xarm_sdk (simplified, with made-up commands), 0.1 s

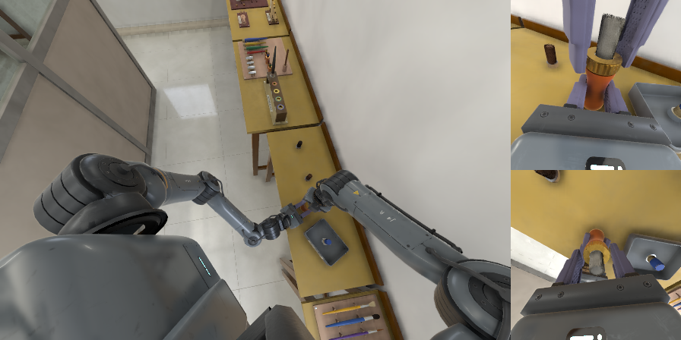R 458 -5 96, 0 0 -100, 30 -95 0, 53. L 462 -6 38, 96 -16 -21, -16 -99 -1, 34. Base. Camera 195 44 826, 23 28 -93, 78 -63 0
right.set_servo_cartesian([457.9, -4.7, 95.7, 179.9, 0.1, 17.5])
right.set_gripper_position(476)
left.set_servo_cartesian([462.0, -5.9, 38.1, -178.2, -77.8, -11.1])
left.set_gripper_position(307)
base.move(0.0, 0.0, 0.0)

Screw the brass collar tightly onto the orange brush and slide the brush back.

right.set_servo_cartesian([457.9, -4.7, 95.7, 179.9, 0.1, 45.0])
left.set_servo_cartesian([462.1, -6.1, 38.3, -178.3, -77.9, -11.0])
left.set_gripper_position(0)
base.move(-0.1, -0.1, 0.0)
